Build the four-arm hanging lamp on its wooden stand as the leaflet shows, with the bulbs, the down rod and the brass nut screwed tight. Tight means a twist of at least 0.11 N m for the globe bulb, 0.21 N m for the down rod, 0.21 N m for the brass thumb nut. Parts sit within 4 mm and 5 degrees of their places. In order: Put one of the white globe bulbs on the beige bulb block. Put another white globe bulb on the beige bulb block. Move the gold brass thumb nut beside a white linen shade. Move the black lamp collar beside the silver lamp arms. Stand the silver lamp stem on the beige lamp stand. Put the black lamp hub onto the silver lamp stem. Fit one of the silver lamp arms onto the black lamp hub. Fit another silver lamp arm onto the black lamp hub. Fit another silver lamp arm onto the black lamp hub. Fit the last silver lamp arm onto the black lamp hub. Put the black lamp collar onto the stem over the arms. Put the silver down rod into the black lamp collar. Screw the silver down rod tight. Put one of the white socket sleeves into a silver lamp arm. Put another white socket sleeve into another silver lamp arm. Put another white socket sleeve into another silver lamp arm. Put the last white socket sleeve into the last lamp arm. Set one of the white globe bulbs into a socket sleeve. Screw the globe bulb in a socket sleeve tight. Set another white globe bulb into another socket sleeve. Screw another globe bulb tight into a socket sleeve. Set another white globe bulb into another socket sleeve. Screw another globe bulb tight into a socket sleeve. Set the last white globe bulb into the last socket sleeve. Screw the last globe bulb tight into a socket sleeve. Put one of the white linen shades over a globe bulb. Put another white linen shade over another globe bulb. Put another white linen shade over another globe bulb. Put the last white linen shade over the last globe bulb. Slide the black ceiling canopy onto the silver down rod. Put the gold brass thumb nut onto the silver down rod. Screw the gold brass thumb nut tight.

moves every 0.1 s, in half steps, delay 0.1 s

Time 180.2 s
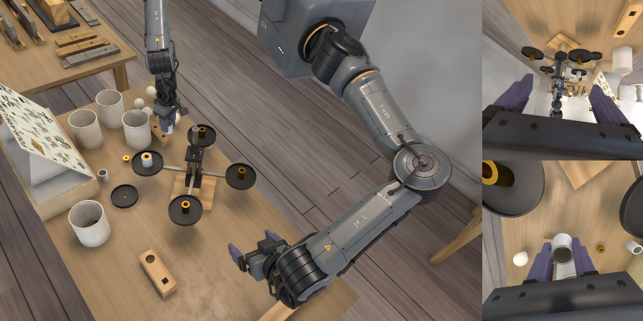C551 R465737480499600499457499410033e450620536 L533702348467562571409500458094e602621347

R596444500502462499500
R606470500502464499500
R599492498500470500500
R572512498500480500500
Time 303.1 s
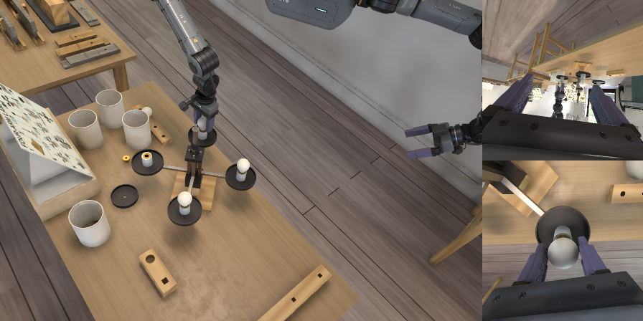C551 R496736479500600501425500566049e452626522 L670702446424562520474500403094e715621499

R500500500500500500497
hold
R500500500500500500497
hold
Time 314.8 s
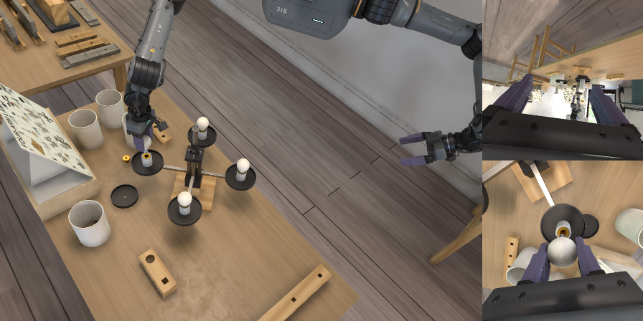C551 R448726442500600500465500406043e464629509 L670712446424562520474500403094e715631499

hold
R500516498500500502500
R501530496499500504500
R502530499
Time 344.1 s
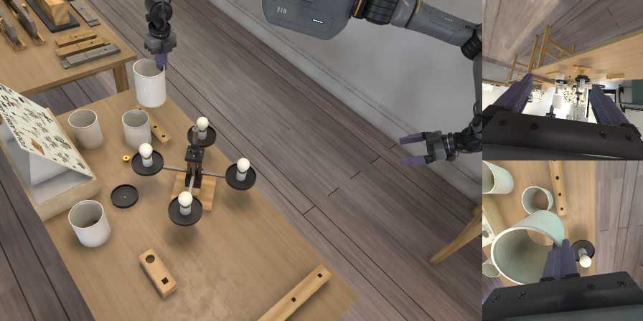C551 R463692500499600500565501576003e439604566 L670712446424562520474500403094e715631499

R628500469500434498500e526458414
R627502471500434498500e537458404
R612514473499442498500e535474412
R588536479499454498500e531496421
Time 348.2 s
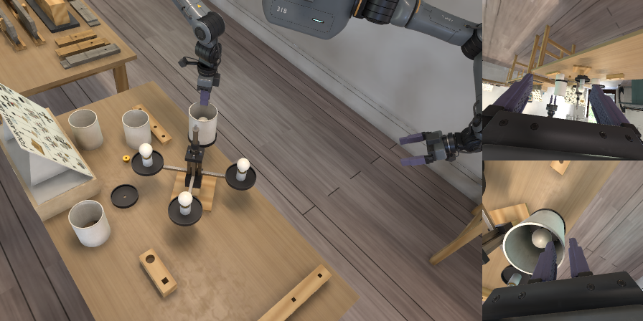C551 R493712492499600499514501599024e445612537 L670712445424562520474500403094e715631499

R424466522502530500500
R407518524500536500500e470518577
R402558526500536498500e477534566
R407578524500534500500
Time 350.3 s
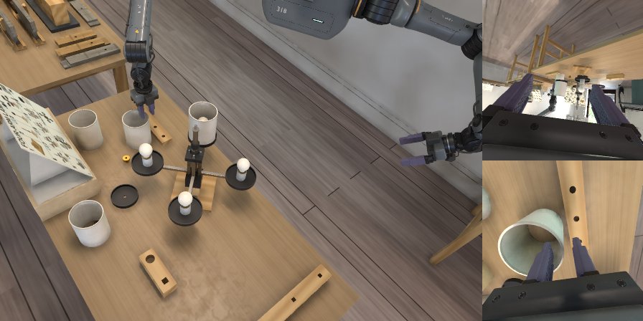C551 R437758507500600500577500563034e437638561 L670712446424562520474500403094e715631499

hold
hold
R500500500500500500466
hold
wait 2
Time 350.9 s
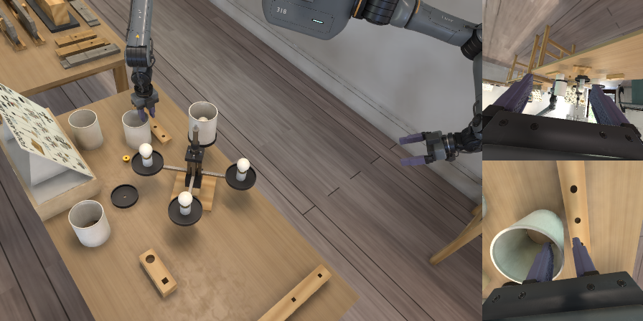C551 R437760506500600500577500563034e437639561 L670712446424562520474500403094e715631499

hold
hold
hold
hold
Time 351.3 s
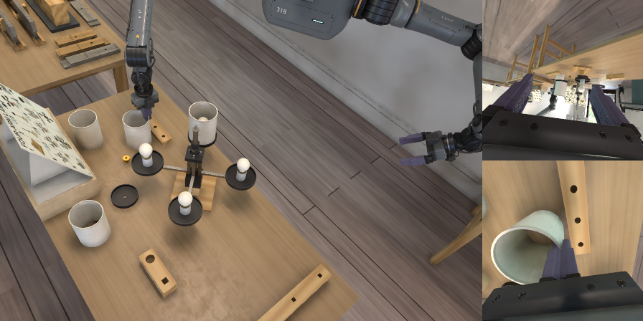C551 R437760506500600500577500563003e437639561 L670712446424562520474500403094e715631499

hold
hold
R500474500
R502446500500498500500
R508430500500492500500
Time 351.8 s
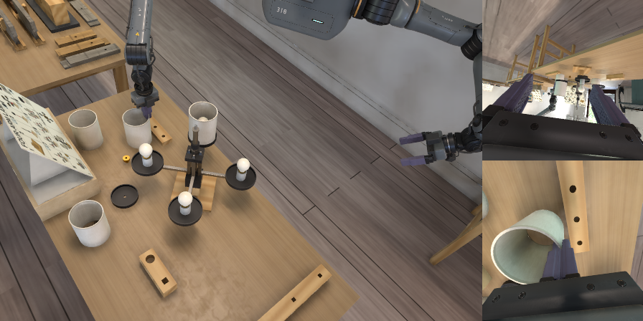C551 R437754507500600499577500564003e436636563 L670712446424562520474500403094e715631499

R520424501502486500500
R533410498502480500500
R544398499500474500500
R548390500500470500500e497468528
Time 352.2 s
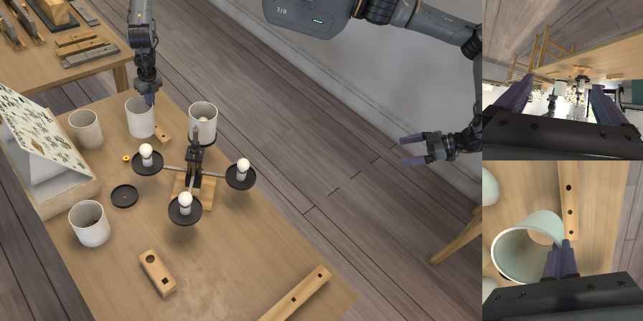C551 R444734506500600499567501575003e436630571 L670712446424562520474500403094e715631499

R547388502502468499500e499468518
R548388500502468499500e498468514
R548392500500470500500e503470505
R543404501500474500500e502468500
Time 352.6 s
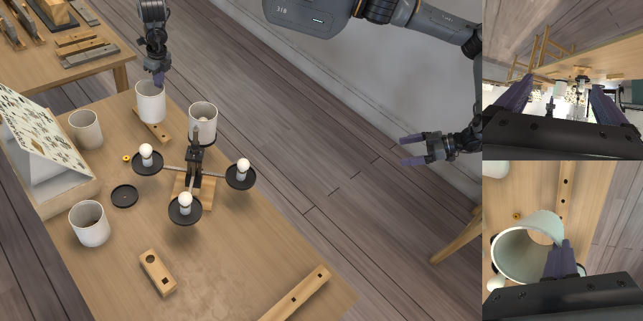C551 R454710507499600499547501588003e436623575 L670712446424562520474500403094e715631498

R537418499502478499500e501454494
R536422497502478499500e507436487
R543412494502474500500e513422483
R554402491500470500500e517418482
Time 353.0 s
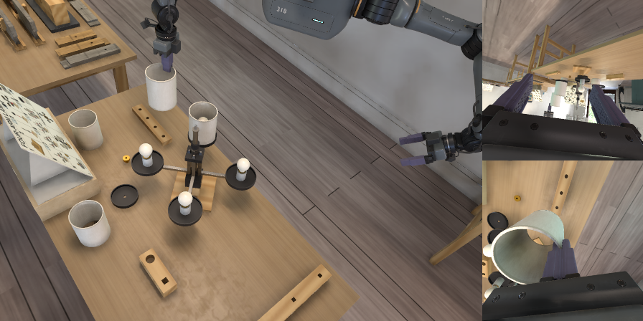C551 R463691506499600500530500595003e437611573 L670712446424562520474500403094e715631499

R570408479500466498500e526410463
R583422466502464499500e535406443
R593442452502464500500e540416426
R600464441500464500500e548432411
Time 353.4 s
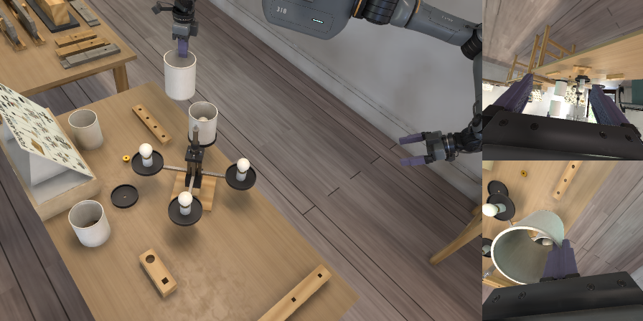C551 R480674499499600500504500600003e444591561 L670712446424562520474500403094e715631499

R602482433500466498500e552446402
R603494429500468498500e558460397
R600504423500468498500e564472395
R595512419500468498500e570484396
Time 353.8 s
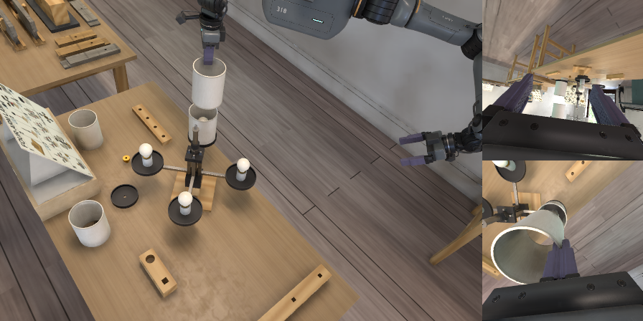C551 R501672484499600501480499598003e457582539 L670712446424562520474500403094e715631498

R587522413499466498500e574496399
R576534406499466498500e569516402
R562546402499468498500e568532406
R551556399498468500500
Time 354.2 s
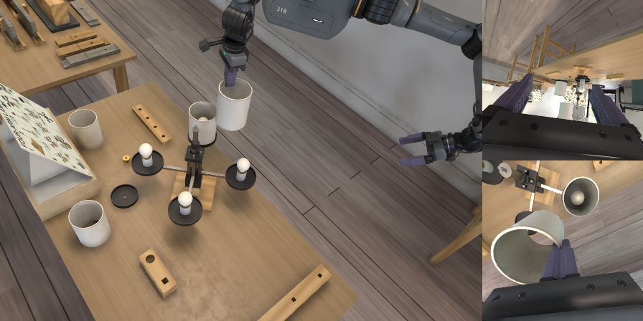C551 R517679464500600501456499590003e472584517 L670712446424562520474500403094e715631498

R541560399498468500500
R535564406498472500500
R524572430498480500500
R513582458498488500500
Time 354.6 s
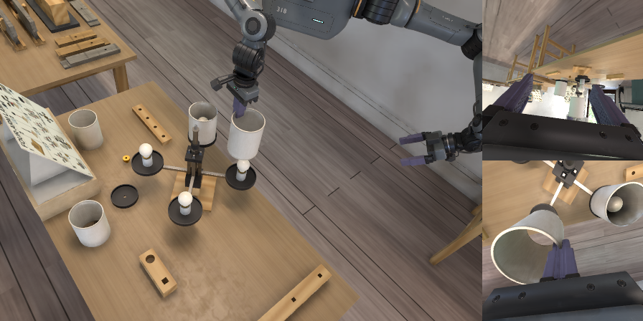C551 R524693445499600501439499579003e487594502 L670712445424562520474500403094e715631499

R505588481498494500500
R503588495e507548479
R500576500e506538485
R500560500
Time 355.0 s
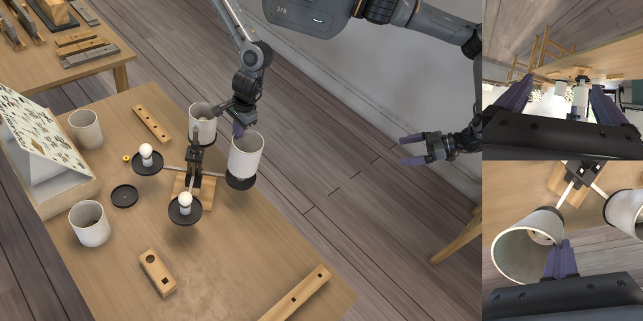C551 R525711443499600500437499577003e489604497 L670712446424562520474500403094e715631499

R500542500
R500526500
hold
R500504500
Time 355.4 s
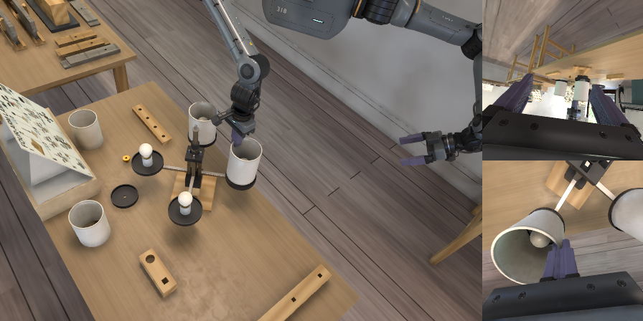C551 R525717443499600500437499577003e490608496 L670712446424562520474500403094e715631499

hold
hold
R502508499
R502518499
R502520500
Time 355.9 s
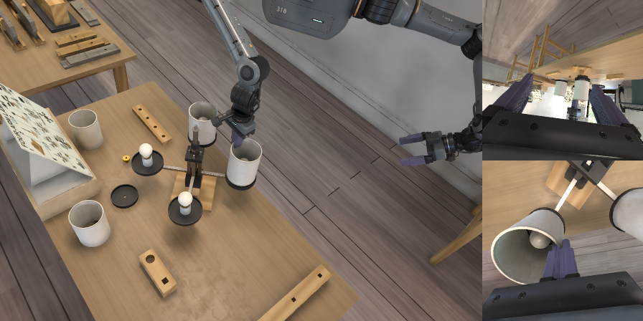C551 R525719443499600500437499577003e490610495 L670712446424562520474500403094e715631499

R500516500
R500510500
hold
hold
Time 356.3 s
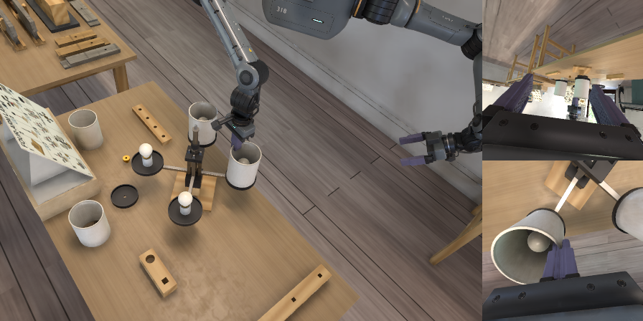C551 R525722443499600500437500577003e490611495 L670712446424562520474500403094e715631499

hold
R500504500
R500508500e496514499
R500508500
hold
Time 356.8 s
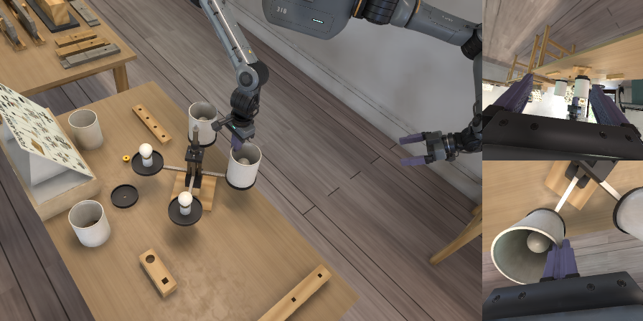C551 R526723443500600500437500577003e490613495 L670712446424562520474500403094e715631499

hold
hold
R500500500500500500521
hold
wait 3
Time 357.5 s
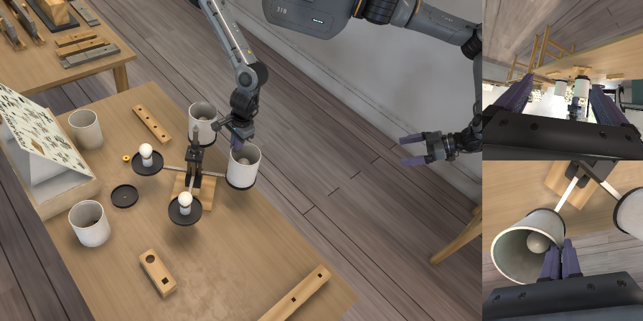C551 R525723443500600500437500577022e490613495 L670712446424562520474500403094e715631499

hold
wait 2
R500472500
R500442500
R498420500
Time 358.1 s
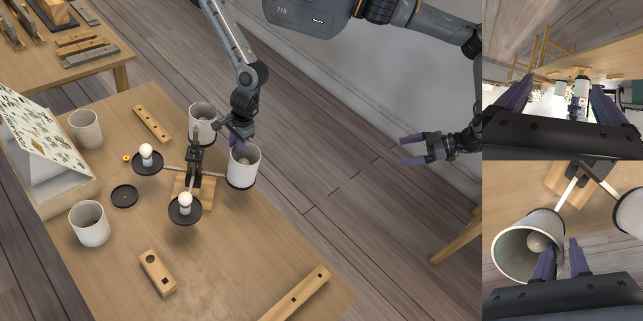C551 R526719443500600500437500577024e489609496 L670712446424562520474500403094e715631499

R498408500
R500396500
R500390500e502432525
R500394500e506434524
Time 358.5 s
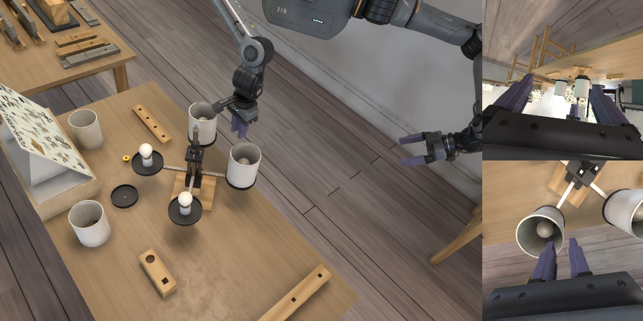C551 R525697443500600500437500577024e487596501 L670712446424562520474500403094e715631499

R500402500e509444523
R500424500
R500448500
R502474500
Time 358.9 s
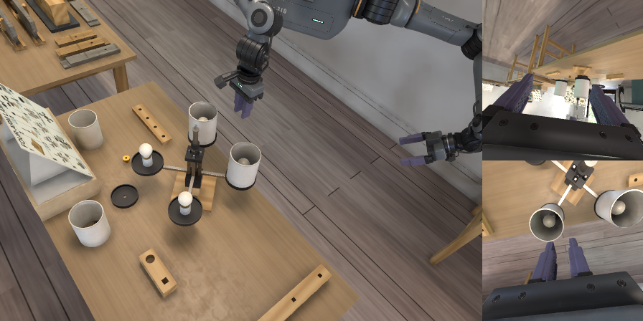C551 R525678443500600500437500577024e489586505 L670712446424562520474500403094e715631499

R502492500
hold
hold
B501500500
B504496501
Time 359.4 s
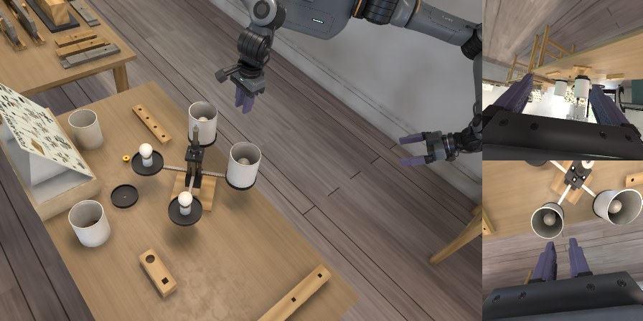C551 R526676443500600500437500577024e489586505 L670712446424562520474500403094e715631498

B510489504
B516481507
B523473509
B529466511
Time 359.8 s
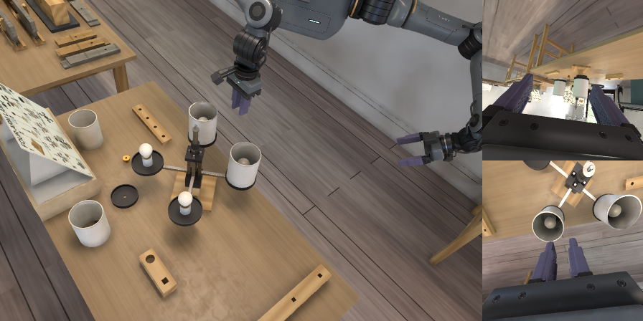C551 R520676439500600500436500577024e481586500 L665712444424562519476500403094e706631497

B534461513
B538457515
B541454517
B543451517
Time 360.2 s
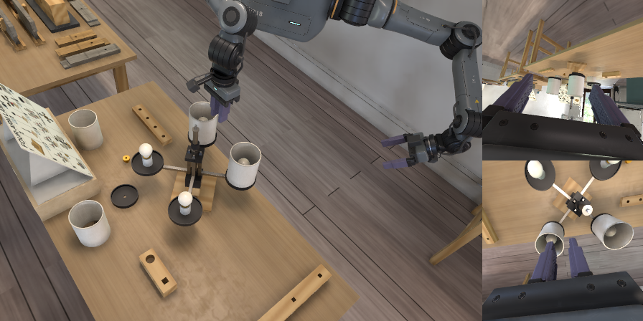C551 R503676428500600500432500574024e460586486 L647712439423562516480500402094e686631494

B544450517
B543450517
R500500500 B542452517
B540455516
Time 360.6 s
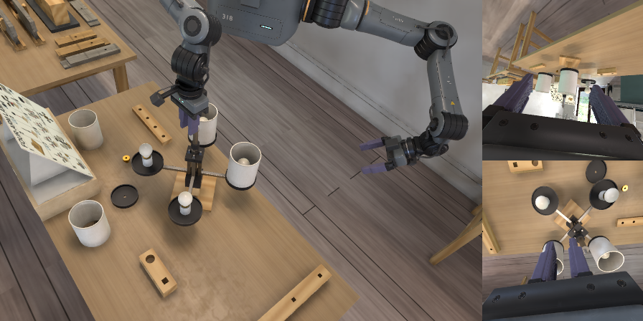C551 R483676413500600500429500570024e437586469 L626712432422562512485500401094e662631489

B536459515
B531464513
B527469510
B521476508
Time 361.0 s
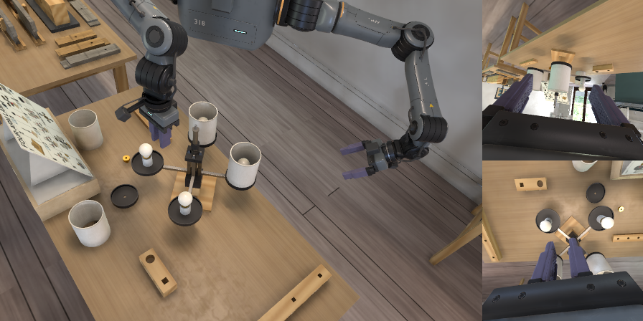C551 R468676400500600500426500567024e421586455 L610712425422562508489500401094e645631484

B514484506
B507492503
hold
hold
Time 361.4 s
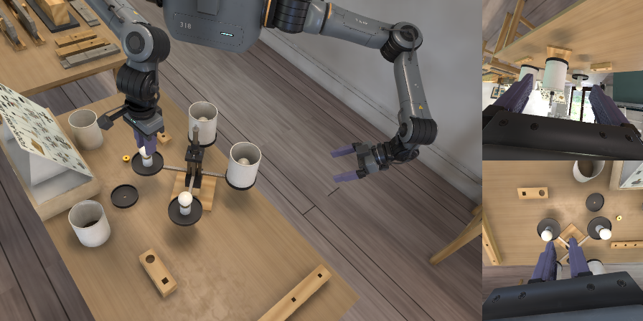C551 R463676396500600500425500566024e416586451 L605712423422562507491500400094e640631482

hold
hold
hold
R482520501500504500500
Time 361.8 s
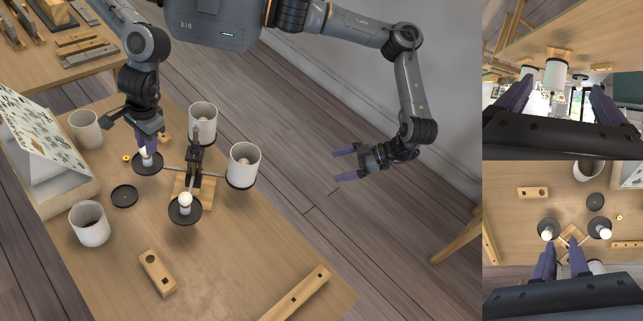C551 R463676396500600500425500566024e416586451 L605712423422562507491500400094e640631482

R464546502500508500510
R444570503500512500500
R430586504500514500500
R421596506500516500500
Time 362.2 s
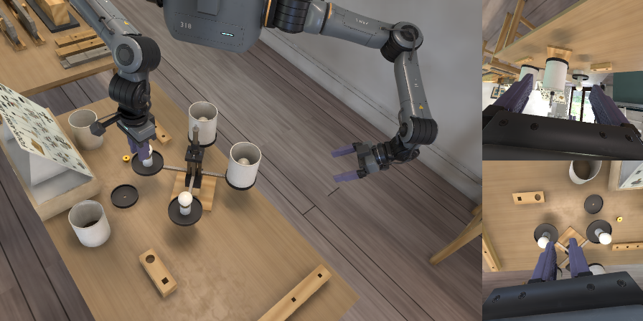C551 R454688396500600500429499571024e407594450 L605712423422562507491500400094e640631482

R417600505500516500500e446550502
R417600505500516500500e448558503
R420598504498518499500e445574506
R419600505498518499500e445580510
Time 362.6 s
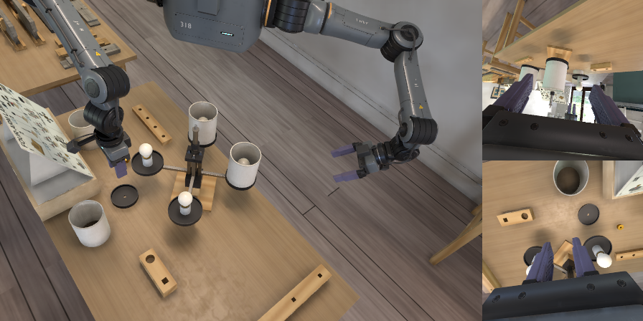C551 R436710397500600501439499579034e395608451 L605712423422562507491500400094e640631482

R417600505500516500500e453584512
R419600505500516500500e460574515
R419600505499516502500e473564512
R426590504497516501500
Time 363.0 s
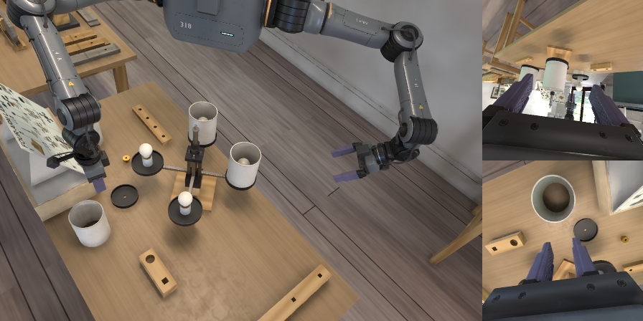C551 R417732399500600501450500586034e387624454 L605712423422562507491500400094e640632483

R436578502498514499500e481560513
R451560502500510500500e488552512
R468538503499506502500
R485518500
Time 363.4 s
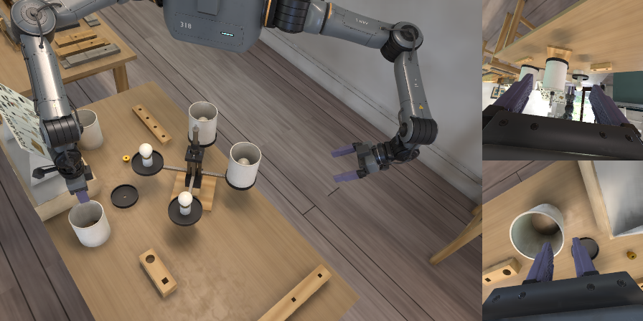C551 R405748400500600501458500591034e385635456 L605712423422562507491500400094e640631482

R494506499500502500500
hold
hold
hold
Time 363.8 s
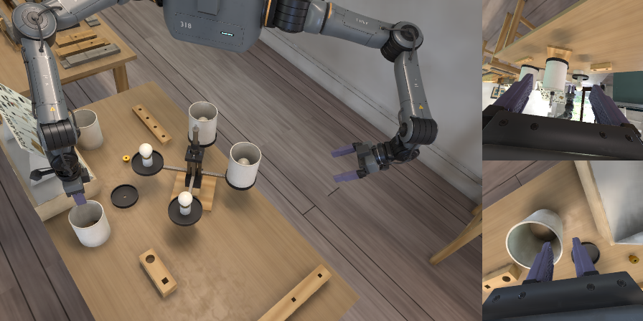C551 R403749400500600500459500591034e385635456 L605712423422562507491500400094e640631482

hold
hold
R502500501
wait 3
R503520497
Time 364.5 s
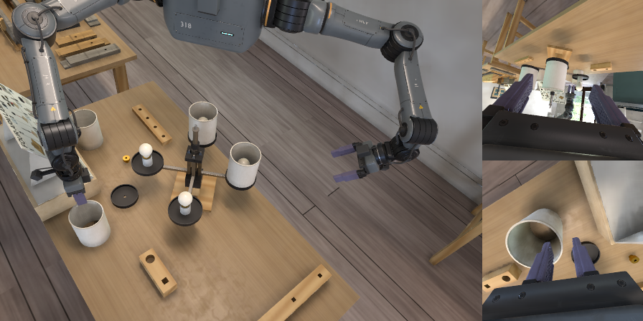C551 R404749400500600500459500591034e385635456 L605712423422562507491500400094e640631482

R506542496
R507550499498500499500
R503542499
R498524499
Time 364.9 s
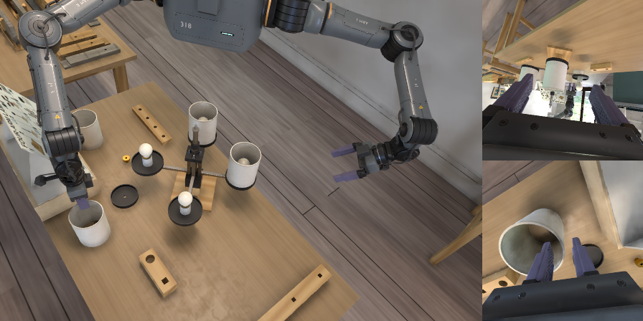C551 R405758399500600500459500591034e388642455 L605712423422562507491500400094e640631482

hold
hold
R500500500500500500466
hold
hold
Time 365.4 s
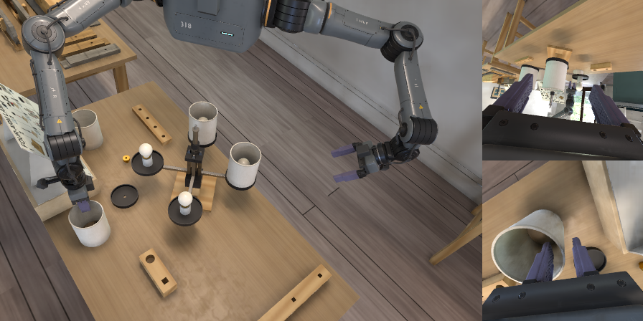C551 R404760399500600500459500591033e388642455 L605712423422562507491500400094e640631482

hold
hold
hold
hold
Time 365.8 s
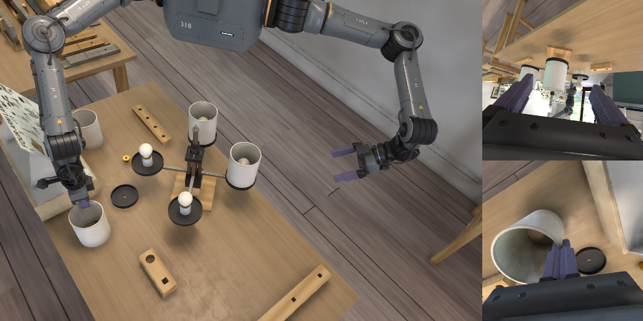C551 R405760399500600500459500591003e388642455 L605712423422562507491500400094e640631482

hold
R502472501
R506444501500498500500
R521430498500492500500
R542428499502486501500e500450496
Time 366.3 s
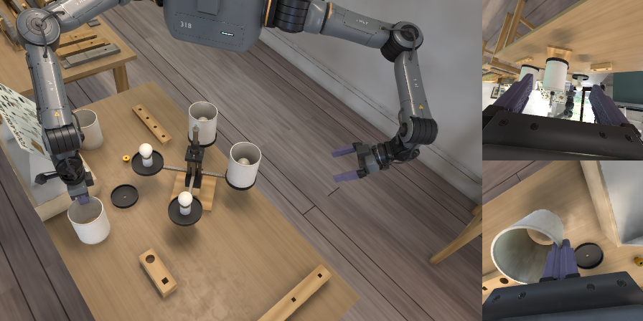C551 R406750399500600499457500590003e385636456 L605712423422562507491500400094e640631482

R568418500500478500500e508442488
R581410499500472500500e513440486
R584406503502472501500e522444486
R587404502503472499500e526442485
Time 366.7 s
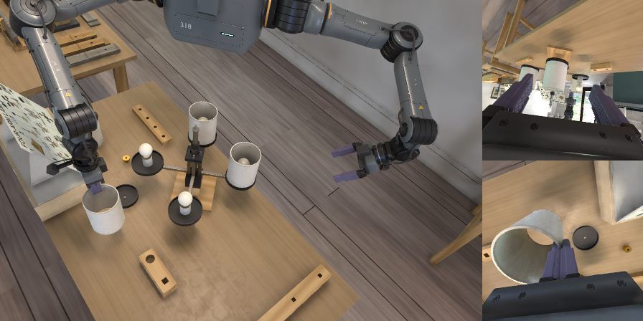C551 R423730399500600499440500580003e388623453 L605712423422562507491500400094e640631483

R587406502503472499500e536442483
R585408501500472500500e540442485
R585408501500472500500
R587406502500472500500
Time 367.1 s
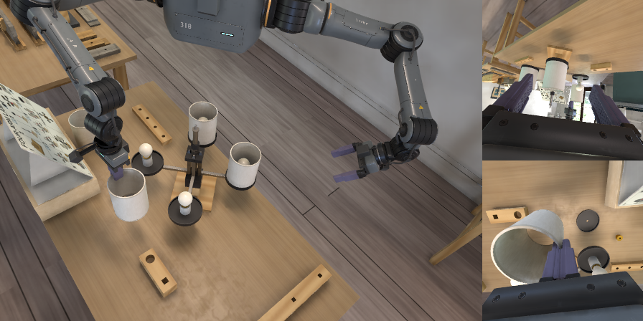C551 R442710399500600500424500565003e397611450 L605712423422562507491500400094e640631482

R588406500503472499500
R588412500503470499500
R596432501500470500500e577440490
R599464503500470500500e584454489
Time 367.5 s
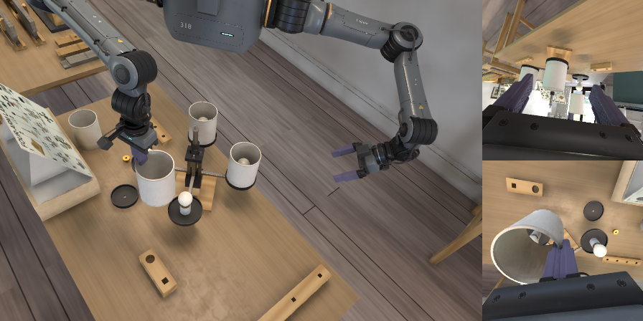C551 R462691400500600500412500547003e411599447 L605712423422562507491500400094e640631482

R581516501500476500500e569498483
R553562499500486500500e545534478
R526584501e519556478
R506586501e504562482
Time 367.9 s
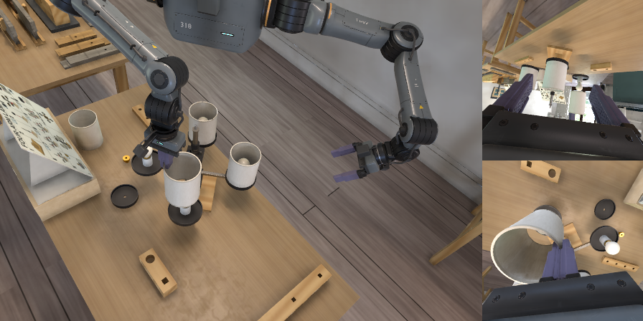C551 R475701400499600501407499536003e422603443 L605712423422562507491500400094e640631482

R500580500e501552487
R500568500
R500546500
R498526499
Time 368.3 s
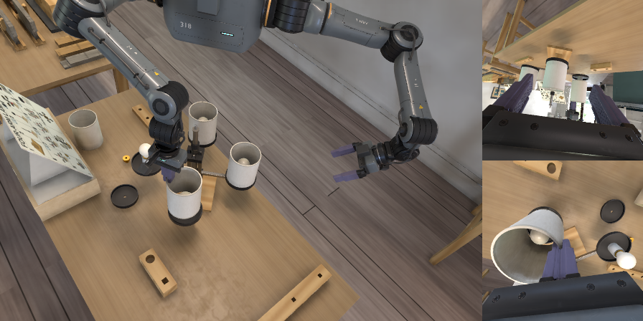C551 R475716400499600501407499536003e423613440 L605712423422562507491500400094e640631482

R498510499
hold
hold
R506508501501498498500
R509518500
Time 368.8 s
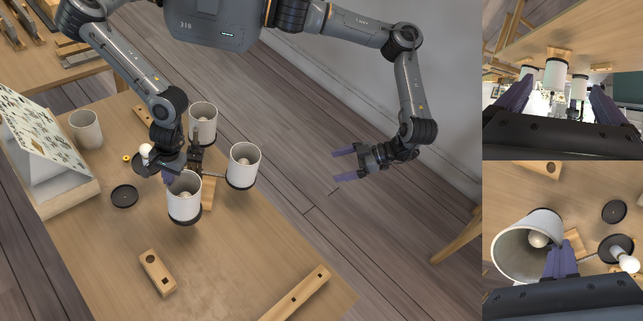C551 R475717400500600500407499536003e423614440 L605712423422562507491500400094e640631482

R506520501
R503516499
R500510500
hold
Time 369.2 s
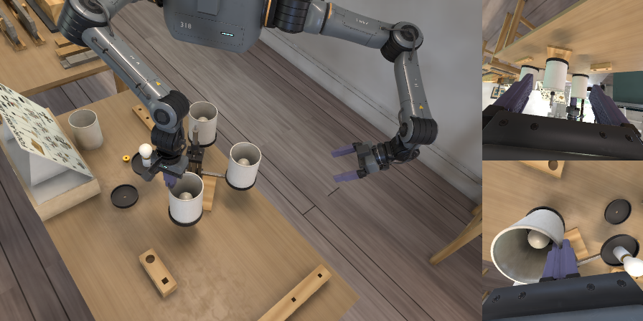C551 R476721399501600501406500535003e424617440 L605712423422562507491500400094e640631482

hold
R499488502
R499474502
R500476500
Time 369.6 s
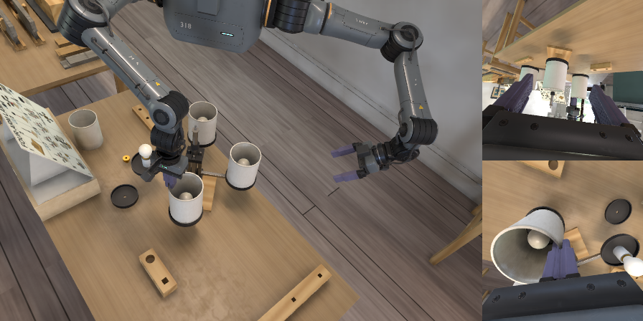C551 R476719400500600501406500535003e424615440 L605712423422562507491500400094e640631482

hold
hold
hold
R498512499
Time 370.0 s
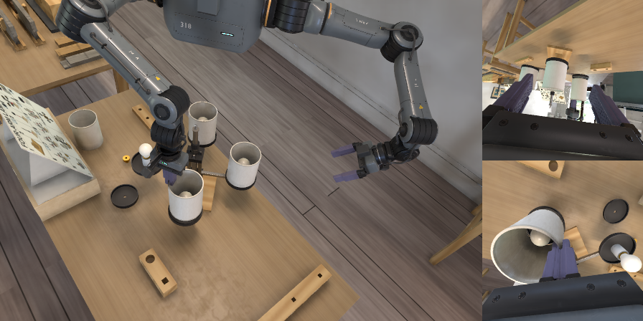C551 R476717400500600501406500535003e424614440 L605712423422562507491500400094e640631482

R498522499
R498524499
R501518498
hold
